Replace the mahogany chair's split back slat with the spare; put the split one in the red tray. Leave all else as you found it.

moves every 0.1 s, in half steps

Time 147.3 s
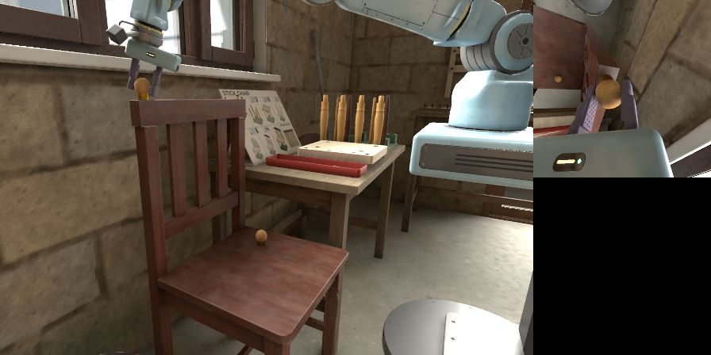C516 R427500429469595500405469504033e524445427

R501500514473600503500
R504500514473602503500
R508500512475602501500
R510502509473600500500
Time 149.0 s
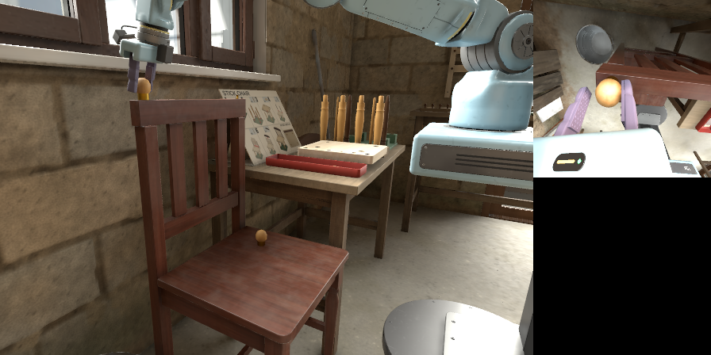C516 R432501433477597507520497598053e524445421

R513456504
R517442502500498500500
R530458497501484501500
R544486496503470500500
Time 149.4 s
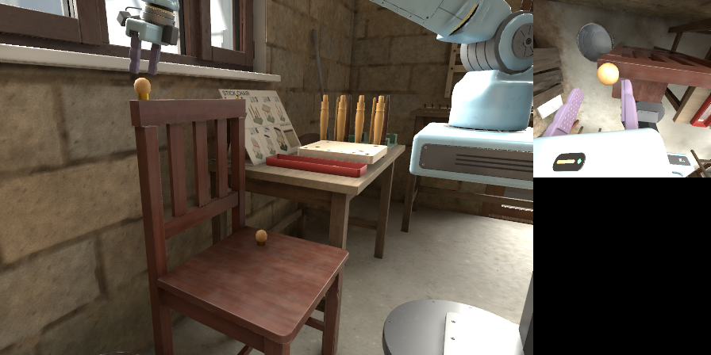C516 R436492434476597507516497599058e528434420

R556500494504460501500
R562504494504452504497
R568506493506448505500
R572512495507442507500
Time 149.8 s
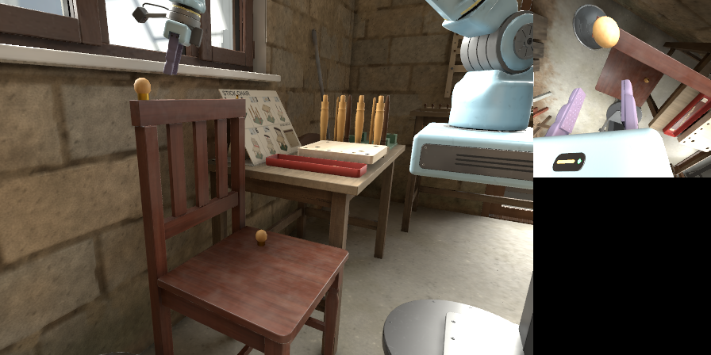C516 R449492432472596501482493598055e539416418

R579526498510430506500
R585538504513422509500
R581556508516416512500
R570572514518416513500
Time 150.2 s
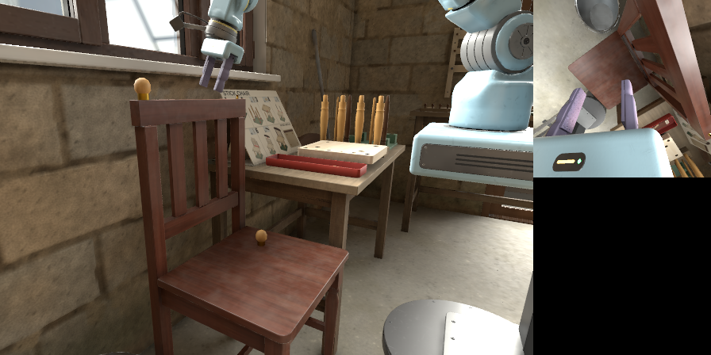C516 R466500432466594493433481572055e549403429

R558586522521420513500
R545594527522424514500
R537600528522430514500
R530602532522434517500
